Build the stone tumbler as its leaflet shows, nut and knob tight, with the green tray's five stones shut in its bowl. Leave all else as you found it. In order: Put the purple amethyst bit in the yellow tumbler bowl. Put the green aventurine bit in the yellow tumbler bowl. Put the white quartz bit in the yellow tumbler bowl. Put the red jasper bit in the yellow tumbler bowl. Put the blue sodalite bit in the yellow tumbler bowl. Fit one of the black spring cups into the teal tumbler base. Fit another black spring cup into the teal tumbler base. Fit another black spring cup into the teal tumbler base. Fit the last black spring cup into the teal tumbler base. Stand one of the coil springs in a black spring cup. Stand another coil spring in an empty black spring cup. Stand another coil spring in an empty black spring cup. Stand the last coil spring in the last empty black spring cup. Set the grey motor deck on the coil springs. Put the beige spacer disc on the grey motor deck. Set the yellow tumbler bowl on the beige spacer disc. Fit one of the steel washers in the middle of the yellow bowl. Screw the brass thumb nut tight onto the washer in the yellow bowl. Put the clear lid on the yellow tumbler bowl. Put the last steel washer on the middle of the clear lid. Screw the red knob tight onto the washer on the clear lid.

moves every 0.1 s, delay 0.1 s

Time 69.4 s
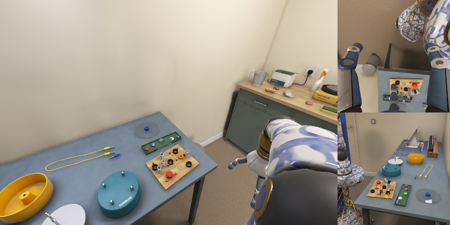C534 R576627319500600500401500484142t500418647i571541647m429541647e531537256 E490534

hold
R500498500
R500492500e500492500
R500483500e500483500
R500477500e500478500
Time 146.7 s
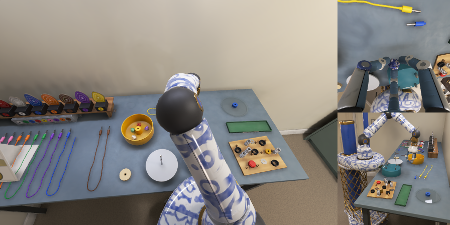C553 R524658353511599488587485453024t500482647i519511647m483511646e503557290 E519552

R443497496497489501500e479508490
R443498496497488501500
R443499495497487501500
R444500495497487501500
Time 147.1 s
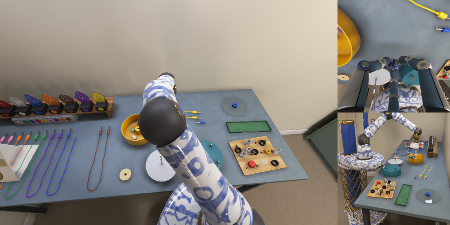C553 R500657351513598486594483470024t500482647i518511646m482511646e494561286 E519552

R443501496497486501500
R445502496496485502500
R446503496495484502500
R450505496495483502500
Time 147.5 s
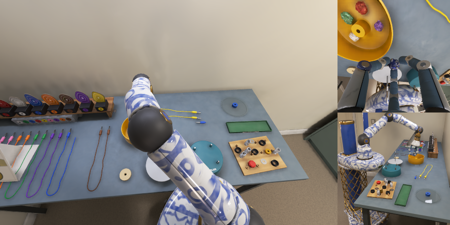C553 R476658349515597483598483492024t500482647i518511646m482511647e488568287 E519552

R461508497496482502500
R472509498496483503500
R484507500496487502500
R494505500497492502500
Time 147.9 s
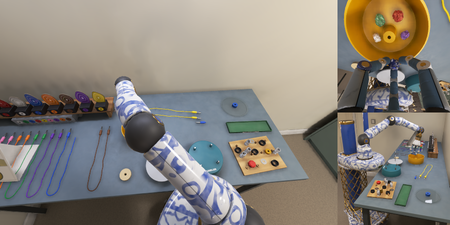C553 R463661349517597481598486517024t500482647i518511646m482511647e485576290 E519552

R498503500499496501500
R500501500500498501500
hold
hold
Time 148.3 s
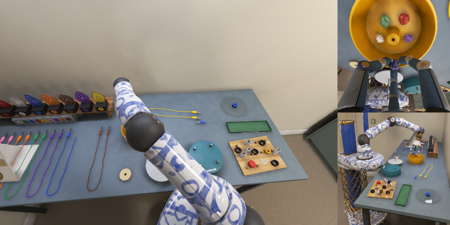C553 R462662348517597481597487521024t500482647i518511646m482511647e485577291 E519552

hold
hold
hold
R500508500
R500518500
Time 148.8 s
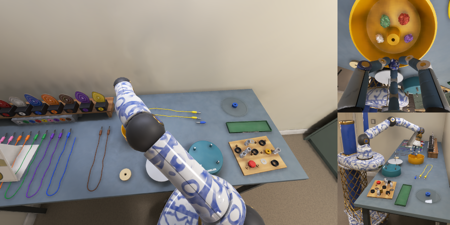C553 R462663349517597481597487521024t500482647i518511646m482511647e485577291 E519552

R499528501
R500533500
R500529500
R500522500e494514501
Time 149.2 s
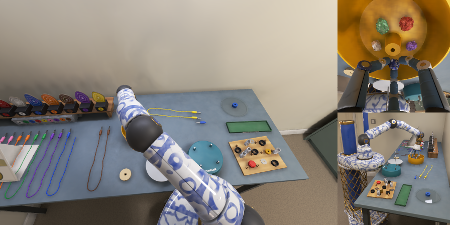C553 R462676349517597481597487521024t500482647i518511646m482511647e483583293 E519552

R500516500e495511500
R499511500t500503499i495497498m506498498
R500506500t500501499i498499499m502499499
Rt500499500i501500500m499500500
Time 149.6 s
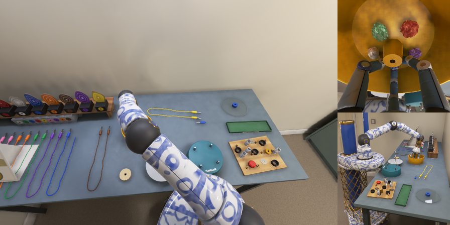C553 R462681349517597481597487521025t500482647i519511646m482511647e482587293 E519552

Rt500499500i501501500m499501500
Rt500498500i502501500m498501500
Rt500497500i502501500m498501500
Rt500494500i503501500m497501500
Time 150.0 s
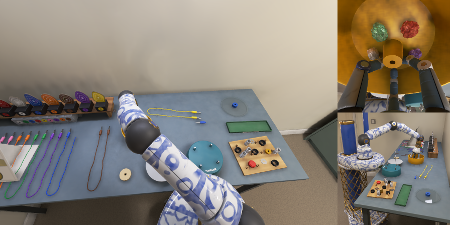C553 R462681349517597481597487521029t500480647i520512647m480512647e482586293 E519552

Ri501500500
Rt500497500
hold
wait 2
R500490500
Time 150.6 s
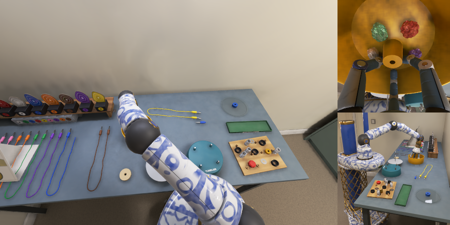C553 R462681349517597481597487521034t500475647i521512647m478513647e482586293 E519552

R501478500
R501464500
R501457500
R501462500
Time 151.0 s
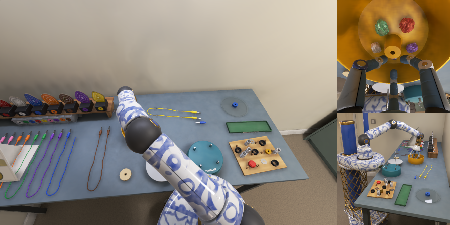C553 R462670349517597481597487521034t500475647i521512647m478513647e484579291 E519552

R500473499
R500487499
hold
hold
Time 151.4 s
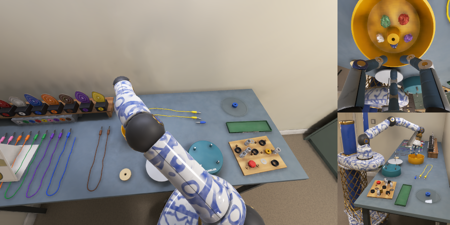C553 R462661349517597481597487521034t500475647i521512647m478513647e485576290 E519552

R500500500
hold
B497493500
B493482500
B489469500
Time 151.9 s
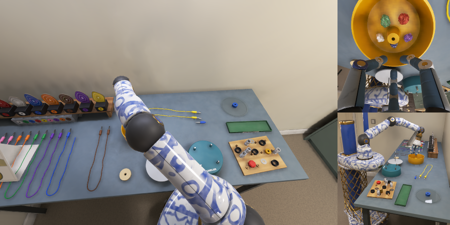C553 R462661348517597481597487521034t500475647i521512647m478513647e487576289 E519552

B486461499
B484457499
B484459499
B486464500
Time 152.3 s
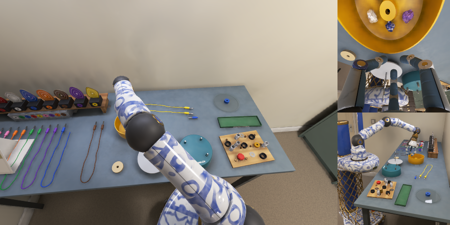C553 R462661349517597481597487521034t500475647i521512647m478513647e487576289 E519552

B490474500
B495486500
hold
hold
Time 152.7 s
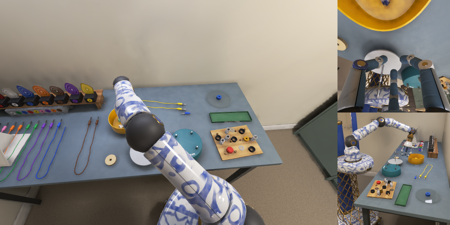C553 R462661349517597481597487521034t500475647i521512647m478513647e485576290 E519552

hold
hold
R511500500
R522500501501499501500
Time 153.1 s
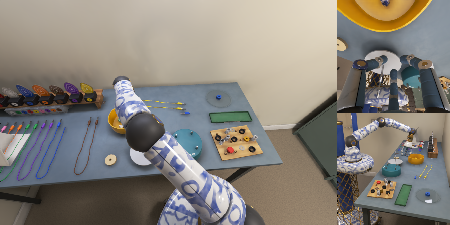C553 R462661349517597481597487521034t500475647i521512647m478513647e486575290 E519552

R537499501501498502500
R548499501501498502500t500498500i502501500m498501500
R554499502501498502500t500496500i504502500m497502500
R555498502502498502500m497502500
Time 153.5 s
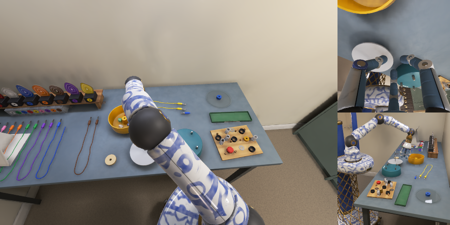C553 R479661349515597482597490523036t500474647i522513647m478513647e492565288 E519552

R556498502502498501500
R555499501501497501500i501501500
R555499502501497501500e519486502
R556498502502498501500
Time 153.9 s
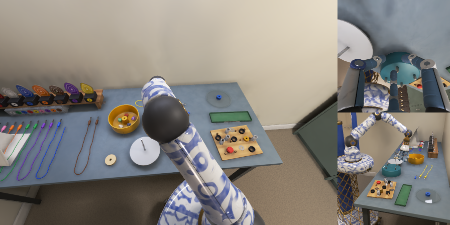C553 R503660350513598485596492527042t500471647i525514647m475515647e501557289 E519552

R555498502502498501500
R555499501501498501500
R555499502501498501500
R556499502502498501500
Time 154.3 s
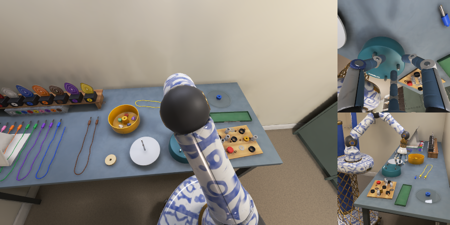C553 R526660350511599487595493529042t500471647i525514647m475515647e511552291 E519552

R556499502502498501500
R555499502501498502500
R555499502501498502500
R556500502502498501500
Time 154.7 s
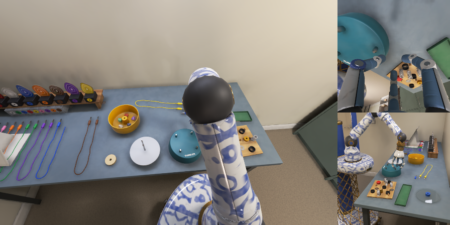C553 R550659351508599489595496532042t500471647i525514647m475515647e523550295 E519552

R556500501502498501500e524501510
R555500501502498501500
R555501502502497501500
R556501502502497502500
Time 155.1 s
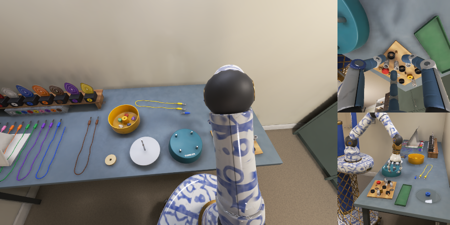C553 R573660351507599492594497535042t500471647i525514647m475515647e535551300 E519552

R555502502503497502500
R556504502503497502500
R554506501503496502500
R550508501504496502500
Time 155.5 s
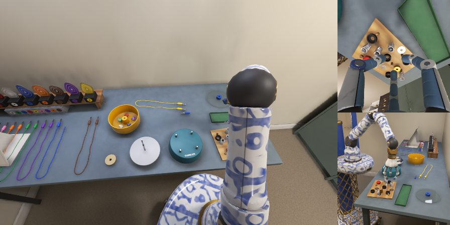C553 R597661352503600495592499539042t500471647i525514647m475515647e550555305 E519552

R536510501504496502500
R523511500503496502500
R510507500
R503503500
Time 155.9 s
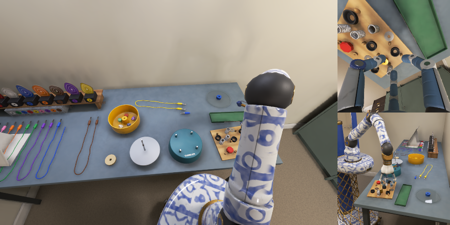C553 R610665352500600499590500544042t500471647i525515647m475515647e559559306 E519552

R500500500501500500500
R500500500
hold
hold
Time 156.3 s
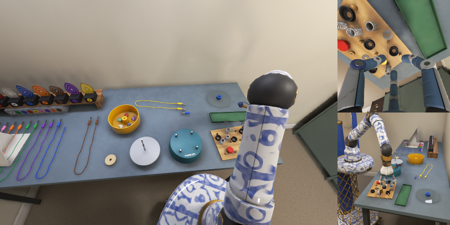C553 R611666352500600500589500545042t500471647i525515647m475515647e560559306 E519552

hold
R499507501500499500500
R499515501500497500500
R499524502500494500500
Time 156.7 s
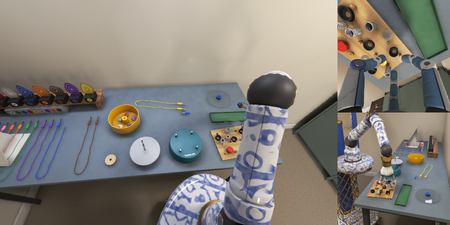C553 R610669353500600500589500546042t500471647i525515647m475515647e560560307 E519552

R499528502500494500500
R498525502500496500500
R500518501
R500512500501499500500
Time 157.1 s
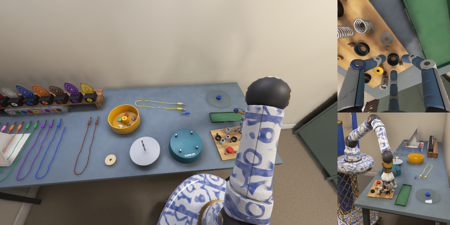C553 R610679353500600500586500552042t500471647i525515647m475515647e563565311 E519552

R500509499
R500505500
hold
hold
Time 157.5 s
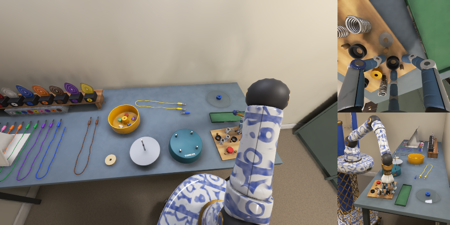C553 R610682353500600500585500552042t500471647i525515647m475515647e563566311 E519552

Rt500504500i498499500m503498500
Rt500506500i496497500m505497500
hold
Rt500506500i496497500m505497500
Rt500506500i495498500m505497500
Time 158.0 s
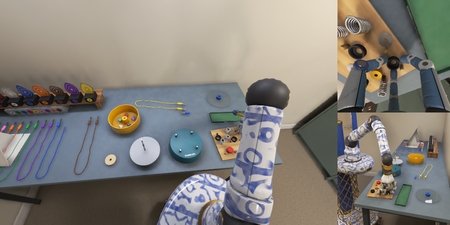C553 R610682353500600500585500552031t500477647i521512647m480512647e563566311 E519552

Rt500506500i495498500m505497500
Rt500500499i498499500m500499500
Rt500504498i496497498m506496497
Rt500508496i491495495m510494495
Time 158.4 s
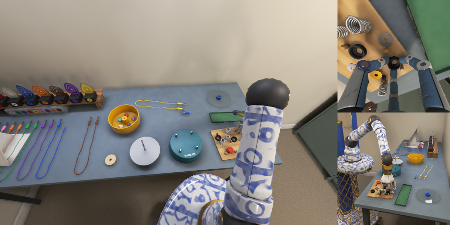C553 R610682353500600500585500552028t500479647i520511647m481511647e563566311 E519552

Rt500511495i489493494m513493493
Rt500510496i489494495m512493494
hold
hold
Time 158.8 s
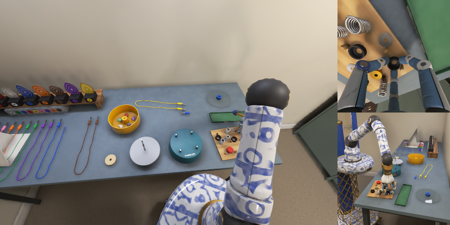C553 R610682353500600500585500552026t500480646i519511646m482511647e563566311 E519552

R500490499
R497479499e491490495
R487469498
R475465496
